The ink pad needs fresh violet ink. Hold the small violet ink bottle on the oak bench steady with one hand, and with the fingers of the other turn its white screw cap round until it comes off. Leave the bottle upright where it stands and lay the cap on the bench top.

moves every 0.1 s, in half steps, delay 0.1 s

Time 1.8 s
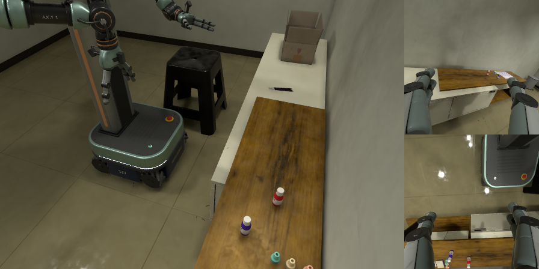C542 R427626442500600500534500594126t500425646i512574647m488574647e355547416 L495624570567507426429476434126t500575645i512426647m488426647e405563636

hold
L500502500
R500506500e500508500 L500508500e500508500
R500516500e500516500 L500514500e500516500
R500524500e501526499 L500522500e500524503
R501530501e501532499 L500530500e500532503
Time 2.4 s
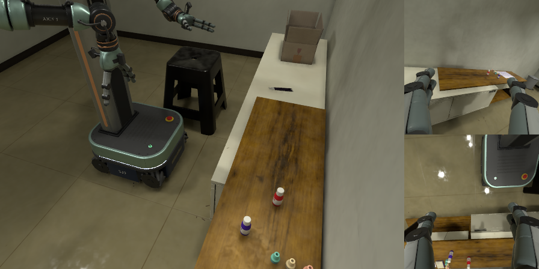C542 R426628442500600500534500594126t500425646i512574647m488574647e354550416 L495626570567507426429476434126t500575645i512426647m488426647e405566636

R501536501e501538499 L500538500e501538501
R500544500e496548507 L500544500e501544499
R500550500e490562523 L500550500e501548493
R500548500e490560520 L500548500e500546494
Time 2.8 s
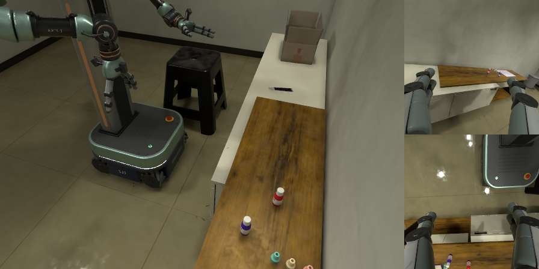C542 R427637442500600500534500594126t500425646i512574647m488574647e353561418 L495635570567507426429476434126t500575645i512426647m488426647e405576635

R499544501e495552512 L501544501e500544497
R500542500e499544504 L501542501e500542500
R500542500e500544503 L500542500e500542500
R501538501e502538494 L500538500e500540503
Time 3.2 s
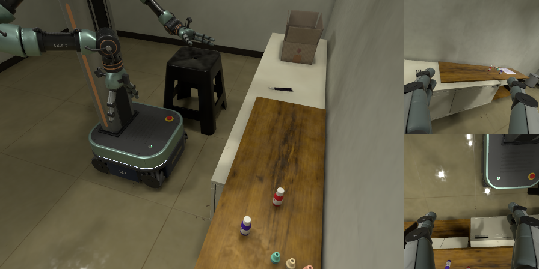C542 R426647442500600500534500594126t500425646i512574647m488574647e353571420 L495645570567507426429476434126t500575645i512426647m488426647e405585635

R501540501e500544500 L500542500e500542500
R500542500e501542499 L500542500e500542500
R500542500e499544501 L500542500e500542500
R500540500e501540499 L500540500e501540501
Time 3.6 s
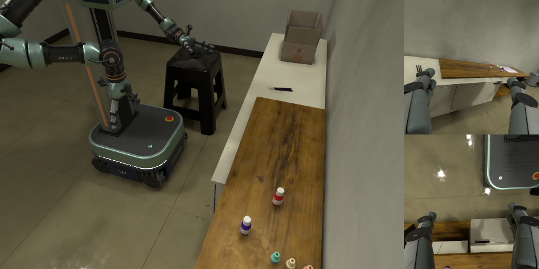C542 R426656442500600500534500594126t500425646i512574647m488574647e353580420 L495654570567507426429476434126t500575645i512426647m488426647e405594635

R500538500e501538496 L500538500e500540503
R500542500e500544500 L501542501e500542500
R500542500e500544500 L501542501e500542500
R500538500e501540499 L500538500e500540500
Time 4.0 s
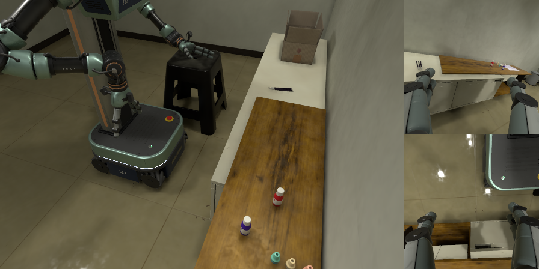C542 R426665442500600500534500594126t500425646i512574647m488574647e353589420 L495663570567507426429476434126t500575645i512426647m488426647e405603635

R500538500e501540499 L500540500e499540501
R500538500e501540499 L500540500e499540501
R501538501e501538496 L500538500e499540501
R501540501e500542500 L500540500e500540500
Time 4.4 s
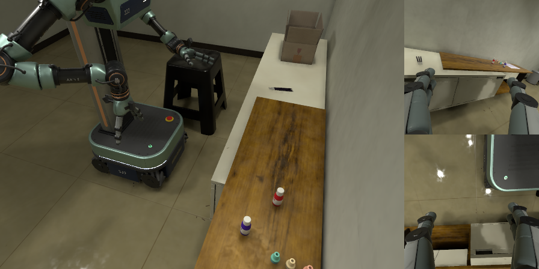C542 R426673442500600500534500594126t500425646i512574647m488574647e353597420 L495671570567507426429476434126t500575645i512426647m488426647e405611635

R500544500e498548506 L500544500e501544499
R500542500e500542500 L500542500e500542500
R500540500e501538496 L500540500e500540503
R500540500e501540496 L500540500e500542503
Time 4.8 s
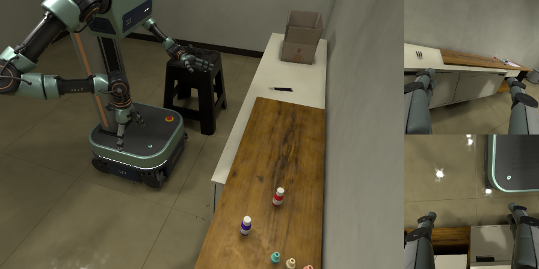C542 R427682442500600500534500594126t500425646i512574647m488574647e353606420 L495680570567507426429476434126t500575645i512426647m488426647e405621635

R500542500e499544501 L500542500e500544500
R500542500e500544500 L500542500e500542500
R500542500e501542499 L500542500e500542500
R500540500e500542500 L500542500e500542500
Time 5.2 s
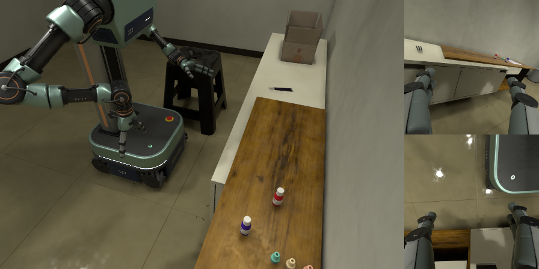C542 R426692442500600500534500594126t500425646i512574647m488574647e353616420 L495689570567507426429476434126t500575645i512426647m488426647e405630635

R500540500e500544503 L500542500e500542500
R500540500e501540499 L501540501e501540501
R500498500 L500500500
hold
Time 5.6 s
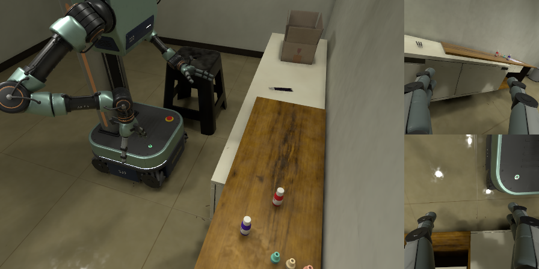C542 R427696442500600500534500594126t500425646i512574647m488574647e353619419 L495694570567507426429476434126t500575645i512426647m488426647e405634635

hold
hold
hold
R511506494509508502500t500501500i500499500m500499500 L504498498513498488500t500498500i500502500m500502500
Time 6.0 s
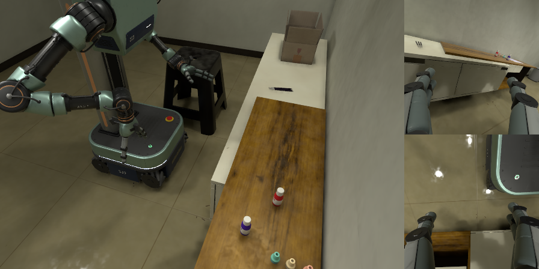C542 R426697442500600500534500594126t500425646i512574647m488574647e353619420 L495694569567507426429476434126t500575645i512426647m488426647e405634635

R525512487519518506500t500510500i500490500m500490500 L510496495528494474500t500490500i500510500m500510500
R540512476527530508500t500512500i500488500m500488500 L515494492542492462500t500488500i500512500m500512500
R549508469530540508500t500511500i500489500m500489500 L518492492553490456500t500489500i500511500m500511500
R554498460530546508500t500508499i500490499m500490499 L521492492559492451500t500492500i500511500m500511500
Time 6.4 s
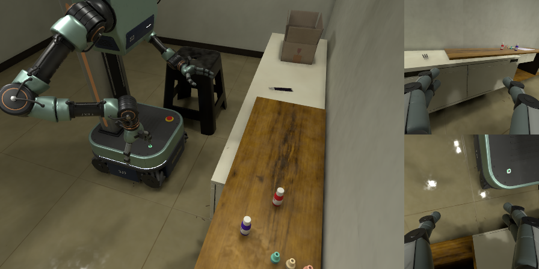C542 R434699438497598518552486584109t500436646i512562647m488562647e360621415 L498693568573510432431513429109t500564646i512438647m488438647e403634632

R556492458530548505500t500507500i500489500m500489500 L522492493562492454500t500493500i500511500m500511500
R558484455529550504500t500506500i500489500m500489500 L524492492565492456500t500494500i500511500m500511500
R557482457527550503500t500506500i500488500m500488500 L524490492567494458500t500494500i500511500m500511500
R557478454526550501500t500507500i500489500m500489500 L525490490570498460500t500494500i500511500m500511500
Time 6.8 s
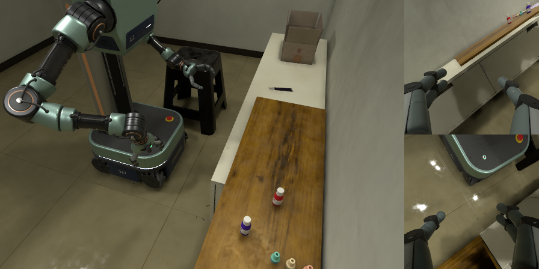C542 R446696429503592539579474555089t500444646i512550647m488550647e368620410 L503692566580515442448565445089t500556646i512450647m488450647e400635628

R555478453524550500500t500507500i500489500m500489500 L526490489569498465500t500493500i500511500m500511500
R554478449524550500500t500508500i500495500m500495500 L528490490570500466500t500492500i500512500m500512500
R552478447524550500500t500509500i500496500m500496500 L529488488572502467500t500491500i500512500m500512500
R549478450523548499500t500509500i500498500m500498500 L529488488569506473500t500491500i500512500m500512500
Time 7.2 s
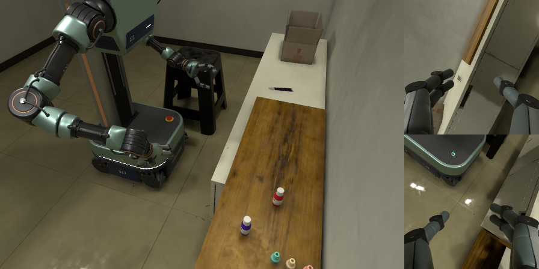C542 R458691419520584551593467518072t500453646i512541647m488541647e373620407 L509690564585522452468594487068t500548646i512463647m488463647e398638623

R549480450521548497500t500501500i500496500m500496500 L530486487569508476500t500491500i500505500m500505500
R548482449521546497500i500499500m500499500 L532486483569510476500t500491500i500505500m500505500
R551482446522550496500t500501500i500499500m500499500 L534484480574514477500t500489500
R549484445522550493500t500514499i500491499m500491499 L537480477571516480500t500495499i500506499m500506499
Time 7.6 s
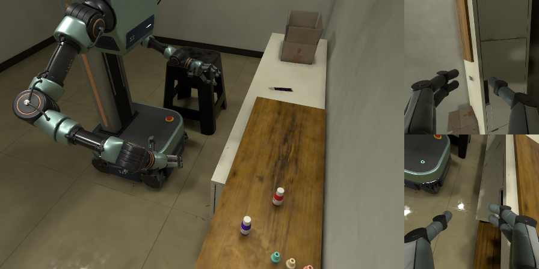C542 R469687408540574554592466479067t500455646i512539647m488539647e376622407 L516687561586530459485592538050t500537646i512470647m488470647e398642616

R546486445522548493500t500501500i500501500m500501500 L538478475570520482500i500501500m500501500
R545488446521546492500t500504500i500498500m500498500 L540478474567524485500t500496499i500502499m500502499
R548488443522548490500t500497500i500504500m500504500 L542474468569528486500t500486497i500508498m500508498
R549490442522550487500 L549468460570532485500t500496500i500499500m500499500
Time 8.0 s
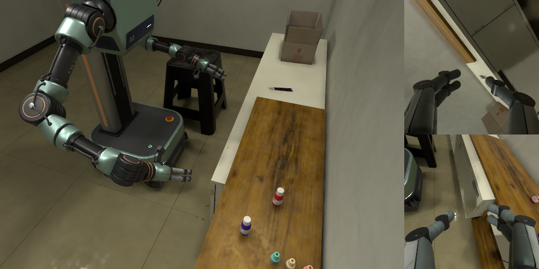C542 R480684395562563547576468443059t500460646i512537647m488537647e379625408 L525682555584540463505562578040t500530645i512474646m488474646e404650608

R549490442523550486500 L551466454569536486500
R549492442522548485500 L555464450564542488500
R550492440522548485500i500501500m500501500 L560460444562546488500
R550494440520550483500 L565456442562550488500
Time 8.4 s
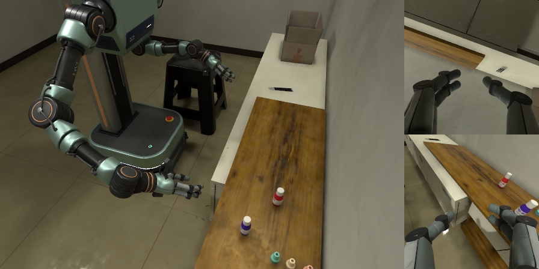C542 R491683382582548531547474416062t500460646i512539647m488539647e384631410 L537675544577551461535518592040t500529645i512472646m488472646e418659594

R549494442520550480500 L566454438559552488500i500499500m500499500
R548492443520550480500 L567454437556554485500
R548490446520548480500 L566456438553556486500
R543492452517544481500 L565456442550558486500
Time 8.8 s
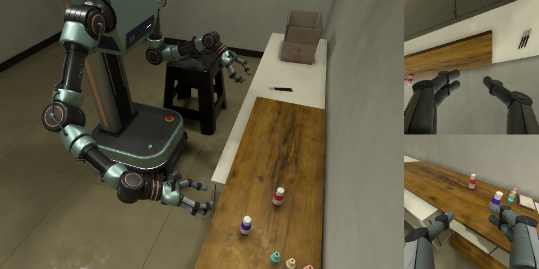C542 R502681369594533505511485402062t500460646i512539647m488539647e389637414 L551666530566561456568478570041t500530645i512471647m488471647e443662578

R539494457516542482500 L565456442551560484500
R533492463513536485500 L560458444550560483500
R528492469512532487500 L554460449547560483500
R521494479509524490500 L544468459539554484500
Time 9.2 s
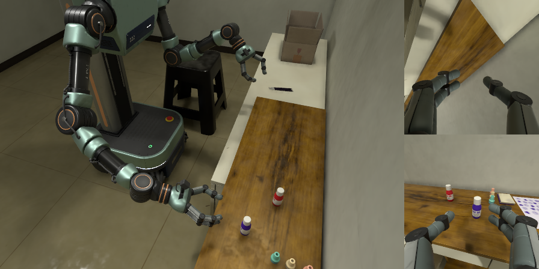C542 R510680360596523483483496402062t500460646i512539647m488539647e396642418 L563658518553571454584451523041t500530645i512471647m488471647e467656566

R516494488505516494500 L532476470530542487500
R507496493503510497500 L517486483518526492500
R501496499
hold
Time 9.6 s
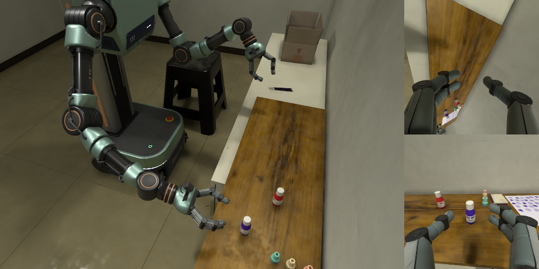C542 R512680357595521475475500403062t500460646i512539647m488539647e398643420 L568655513548574453583444497041t500530645i512471647m488471647e475652562

hold
L500498503500500500500
hold
hold
R497494503
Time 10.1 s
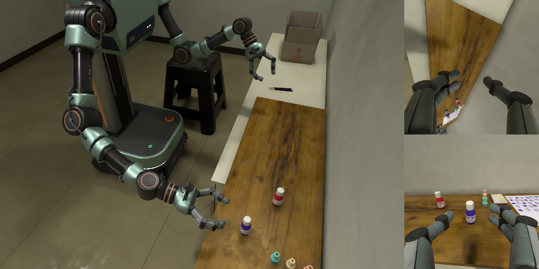C542 R512680357595521475475500403062t500460646i512539647m488539647e398643420 L568655513548574454583444497041t500530645i512471647m488471647e475652563

hold
hold
hold
L499500501
R500508503e503514500 L499510501e500514500
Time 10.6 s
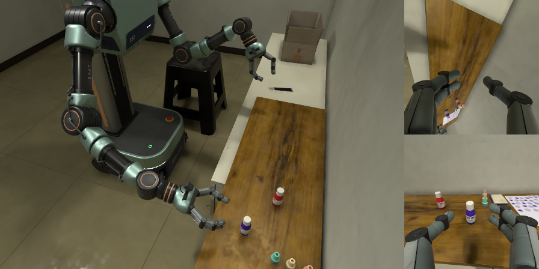C542 R512679357595521475475500403062t500460646i512539647m488539647e397643420 L568655513548574454583444497041t500530645i512471647m488471647e475652563

R500524503e503530500 L499526501e501530499
R500540500e504542501 L499542501e500542500
R500544500e504544501 L500544500e499544501
R499538501e503542500 L499540501e500542500
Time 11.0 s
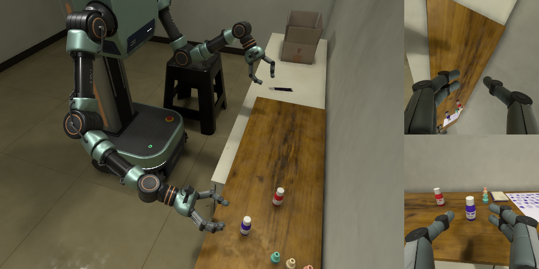C542 R512686357595521475475500403062t500460646i512539647m488539647e398651420 L568662513548574454583445497041t500530645i512471647m488471647e475659563

R499526501e499536499 L499528501e503536500
R499510501 L499512501
hold
R499496501
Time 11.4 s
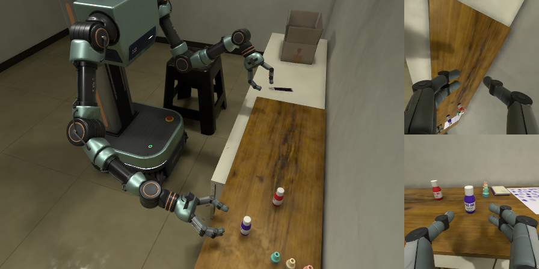C542 R512691358595521475475500403062t500460646i512539647m488539647e397655420 L568667513548574454583444497041t500530645i512471647m488471647e475664562

hold
hold
R515506498t500505500i500495500m500495500
R532514494
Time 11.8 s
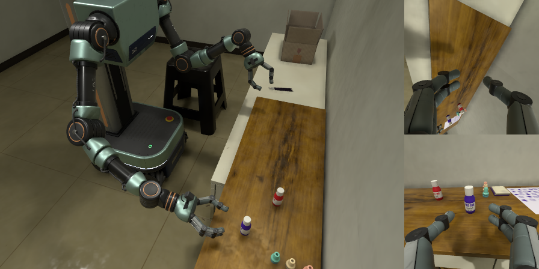C542 R513692357595521475475500403061t500460646i512538647m488538647e399655420 L568667513548574454583444497041t500530645i512471647m488471647e475664563

R549520490t500505500i500495500m500495500
R554518487t500505500i500495500m500495500
R554512487t500505500i500495500m500495500
R546508490t500504499i500497499m500497499
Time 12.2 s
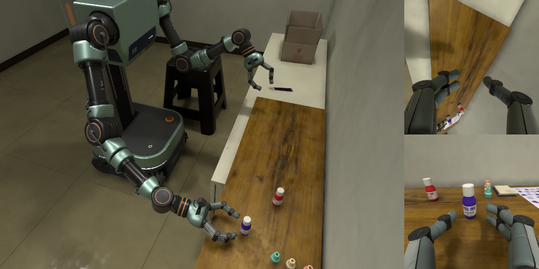C542 R524696355595520476475500403049t500467646i512532647m488532647e416655421 L568667513548574454583444497041t500530645i512471647m488471647e475664562

R531504495t500514497i500489498m500489498
R518500498t500505499i500497500m500497500
R508498499t500511498i500492499m500492499
R503496500t500494501i500503501m500503501
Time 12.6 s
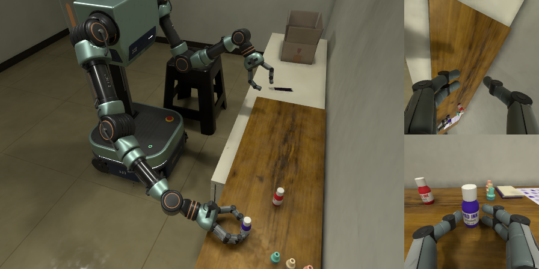C542 R529697354595520476475500403034t500476644i512526646m488526646e424652421 L568667513548574454583444497041t500530645i512471647m488471647e475664562

hold
Ri500505501m500505501
Rt500503501i500496501m500496501
Rt500504500i500495500m500495500
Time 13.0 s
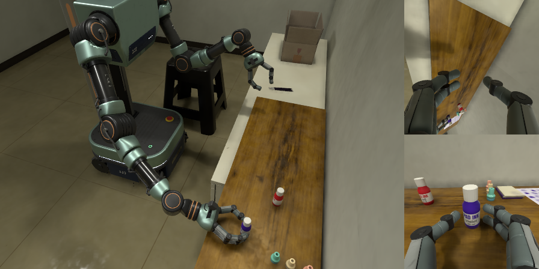C542 R529697353595521476475500403041t500471645i512528647m488528647e424652421 L568667513548574454583444497041t500530645i512471647m488471647e475664563

R499496499t500504500
Rt500504500i500494500m500494500
Rt500504500i500495500m500495500
Rt500504500i500495500m500495500
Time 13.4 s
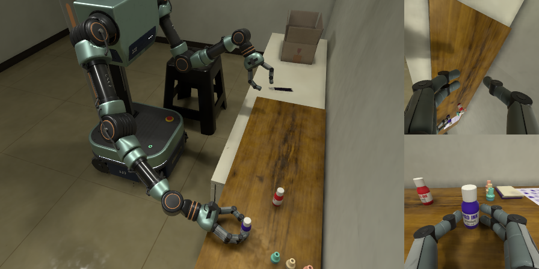C542 R529697353595521475475500403028t500476645i512521647m488521647e425652421 L568667513548574454583444497041t500530645i512471647m488471647e475664563

Rt500499500i500495500m500495500
Rt500502499i500498499m500498499
Rt500507498i500495498m500495498
Rt500513496i500494497m500494497
R499494504i500493498m500493498
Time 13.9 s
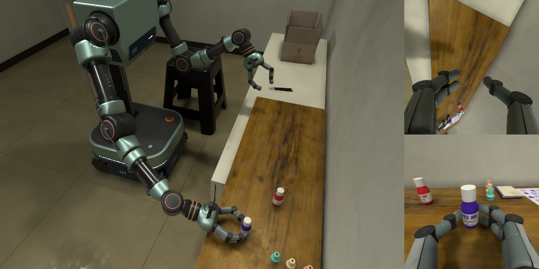C542 R529697353595521475475500403026t500476645i512519646m488519646e425652421 L568667513548574454583444497041t500530645i512471647m488471647e475664563

R504484520500496500500
R509476541500492500500i500492498m500492498
R514480569500486500500
R519490590500480500500
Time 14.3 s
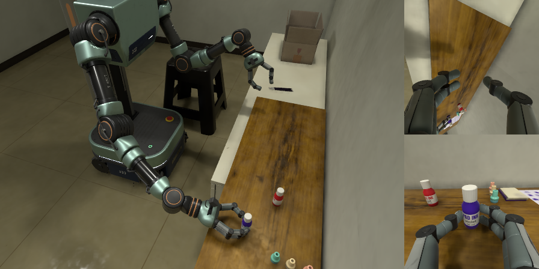C542 R531694359596521479479500402025t500478645i512520647m488520647e419655423 L568667513548574454583444497041t500530645i512471647m488471647e475664563

R524496602500478500500
R524496602500478500500
R523496601500478500500
R524496599500478500500
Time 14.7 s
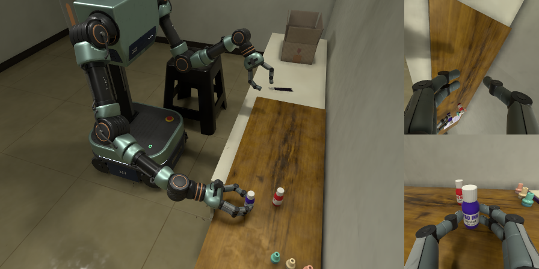C542 R536694380598521494494500400025t500478645i512520647m488520647e416660429 L568667513548574454583444497041t500530645i512471647m488471647e475664563

R526498603501476499500
R524496599500478497500
R523496598499478499500
R524496602500478500500
